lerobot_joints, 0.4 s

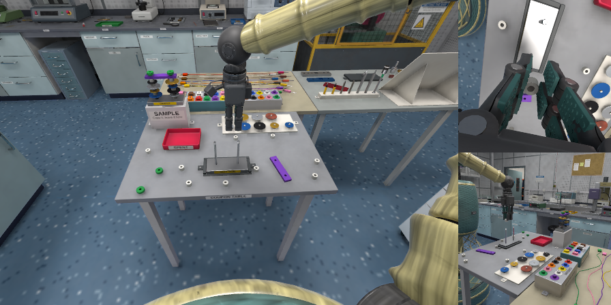R joints 144 37 38 114 -56 -65 -25, 659 -193 208, 2 0 -100, 97 -24 1, 18. Torso joints 521. Camera 130 -24 595, 70 -20 -68, -28 -96 0
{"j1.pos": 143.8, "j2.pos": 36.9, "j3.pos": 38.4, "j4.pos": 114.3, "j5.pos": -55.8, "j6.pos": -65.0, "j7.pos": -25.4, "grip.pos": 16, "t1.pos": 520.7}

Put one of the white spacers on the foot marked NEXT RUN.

{"j1.pos": 141.1, "j2.pos": 37.0, "j3.pos": 37.2, "j4.pos": 115.6, "j5.pos": -58.4, "j6.pos": -62.1, "j7.pos": -24.5, "grip.pos": 9, "t1.pos": 521.0}
